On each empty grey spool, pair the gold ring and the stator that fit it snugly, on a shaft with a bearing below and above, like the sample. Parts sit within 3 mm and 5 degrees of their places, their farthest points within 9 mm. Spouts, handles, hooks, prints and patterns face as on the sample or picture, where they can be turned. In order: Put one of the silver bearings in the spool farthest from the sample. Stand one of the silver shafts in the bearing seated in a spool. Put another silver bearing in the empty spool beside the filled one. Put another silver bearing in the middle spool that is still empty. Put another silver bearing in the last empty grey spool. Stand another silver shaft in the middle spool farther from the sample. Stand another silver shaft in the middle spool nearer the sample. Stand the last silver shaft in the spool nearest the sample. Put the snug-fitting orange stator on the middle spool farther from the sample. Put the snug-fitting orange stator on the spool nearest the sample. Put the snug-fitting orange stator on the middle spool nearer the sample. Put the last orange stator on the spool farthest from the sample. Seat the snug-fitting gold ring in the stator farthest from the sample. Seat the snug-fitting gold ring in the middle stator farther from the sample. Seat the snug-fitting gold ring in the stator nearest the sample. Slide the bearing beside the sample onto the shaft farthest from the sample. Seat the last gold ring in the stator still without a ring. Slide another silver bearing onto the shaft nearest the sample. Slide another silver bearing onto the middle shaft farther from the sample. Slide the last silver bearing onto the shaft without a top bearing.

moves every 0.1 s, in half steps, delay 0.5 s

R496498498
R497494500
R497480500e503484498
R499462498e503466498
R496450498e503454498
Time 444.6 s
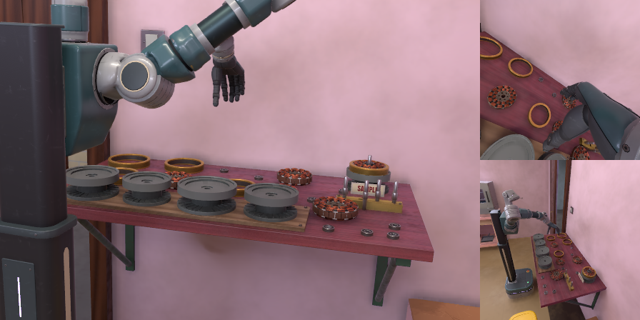C514 R488549620500600500526501597096t515488623i521606624m504606625r487607622l472604602e517475525

R496452498e503456498
R496460498e503458500
R499474498e503474500
hold
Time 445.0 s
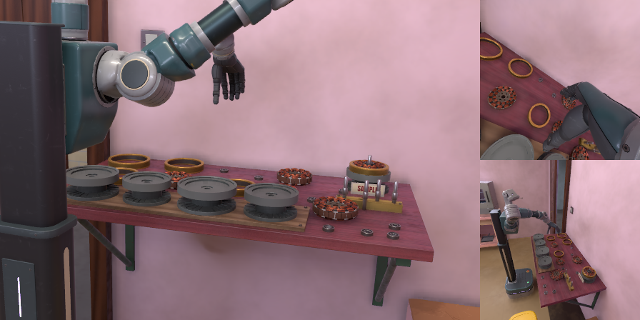C514 R488545620500600500526501597096t515488623i521606624m504606625r487607622l472604602e517472525

hold
hold
hold
hold
